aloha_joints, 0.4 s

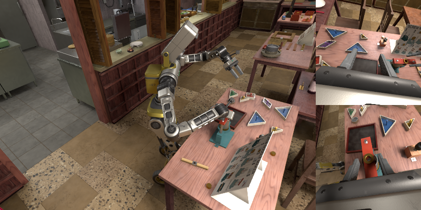R joints 28 66 -20 113 -79 69 -35, 438 -231 221, 30 66 -68, 90 -43 -1, 50. L joints 82 32 -57 108 -118 79 35, 526 38 369, 63 -44 -64, -57 -82 1, 60. Torso joints 432. Base. Camera 222 -1200 1009, -18 78 -60, 98 19 -6
[1.430, 0.557, -0.990, 1.885, -2.053, 1.372, 0.607, 0.54, 0.494, 1.154, -0.345, 1.968, -1.380, 1.198, -0.614, 0.45, 0.432, 0.000, 0.000, 0.000]

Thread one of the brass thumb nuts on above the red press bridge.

[1.430, 0.557, -0.990, 1.884, -2.053, 1.372, 0.607, 0.54, 0.507, 1.281, -0.279, 1.803, -1.205, 1.451, -0.916, 0.45, 0.432, 0.000, 0.000, 0.000]
